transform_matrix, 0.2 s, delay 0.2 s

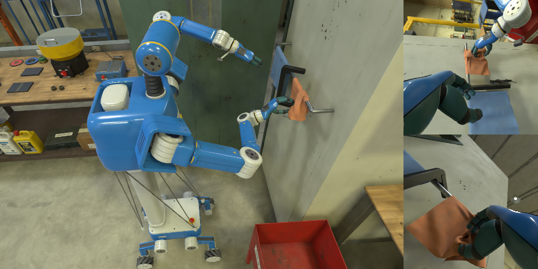R 661 85 1170, 99 -3 -17, 17 -1 99, 40, tips 15 19 124, 21 75 125, 4 74 125. L 539 330 1268, 65 29 -70, -55 82 -17, 34, tips 15 -23 124, 21 -71 125, 4 -72 126. Base. Camera 190 -811 1976, 3 69 -73, 100 -8 -4
right matrix: 0.035 0.168 0.985 0.661 0.999 -0.005 -0.035 0.085 -0.001 0.986 -0.168 1.170; gripper: 0.040; thumb: 0.015 0.019 0.124; index: 0.021 0.075 0.125; middle: 0.004 0.074 0.125
left matrix: -0.518 -0.552 0.653 0.539 -0.497 0.816 0.295 0.330 -0.696 -0.172 -0.697 1.268; gripper: 0.034; thumb: 0.015 -0.023 0.124; index: 0.021 -0.071 0.125; middle: 0.004 -0.072 0.126
base: 0.000 0.000 0.000

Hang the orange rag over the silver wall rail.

right matrix: 0.035 0.168 0.985 0.647 0.999 -0.005 -0.035 0.085 -0.001 0.986 -0.168 1.167; gripper: 0.041; middle: 0.004 0.075 0.125
